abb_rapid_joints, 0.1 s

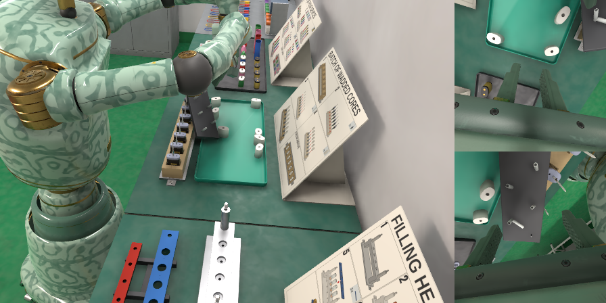R joints 112 0 -93 71 158 -103 157, 449 100 154, -39 23 -89, -78 -59 19, 90. L joints 113 49 -86 99 -118 112 -81, 542 233 170, 7 -12 -99, -99 8 -8, 30. Torso joints 227. Base. Camera 411 -941 678, 10 79 -60, 100 -8 5
T_ROB_R: MoveAbsJ [112.3,-0.2,-92.8,70.9,158.4,-102.7,157.4], vmax, fine, tool0;
T_ROB_R: g_MoveTo 89.6;
T_ROB_L: MoveAbsJ [112.6,49.0,-86.2,98.7,-117.7,112.1,-80.8], vmax, fine, tool0;
T_ROB_L: g_MoveTo 30.4;
Set_torso [226.6];
Set_base [0.0,0.0,0.0];

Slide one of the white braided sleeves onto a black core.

T_ROB_R: MoveAbsJ [110.1,4.5,-93.5,71.8,160.5,-98.1,162.3], vmax, fine, tool0;
